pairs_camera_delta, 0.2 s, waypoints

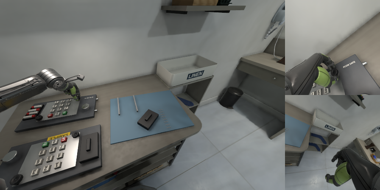R 436 67 284, 0 76 64, 18 -63 75, 28, tips 15 17 124, 15 77 125, 6 43 74, -10 40 66, -21 39 60. L -400 13 636, 0 76 65, 37 60 -71, 23, tips 15 -28 124, 24 -66 125, 6 -65 126, -10 -40 66, -21 -39 60. Base. Head 10 41. Camera 471, 0 -76 -65

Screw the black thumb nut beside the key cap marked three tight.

R: position x=+0 y=+0 z=+0 grip=+1 thumb thumb_x=+0 thumb_y=+0 thumb_z=+0 middle middle_x=+0 middle_y=+0 middle_z=+0 ring ring_x=+0 ring_y=+0 ring_z=+0 little little_x=+0 little_y=+0 little_z=+0 | L: position x=+0 y=+0 z=+0 rotation rx=-0.1 ry=+0.0 rz=+0.0 grip=-19 thumb thumb_x=+3 thumb_y=-33 thumb_z=-15 index index_x=-2 index_y=+16 index_z=-6 middle middle_x=-1 middle_y=+16 middle_z=-8 ring ring_x=+0 ring_y=+0 ring_z=-2 little little_x=+0 little_y=+0 little_z=-2 | base forward=+0 left=+0 turn_left=+0.0
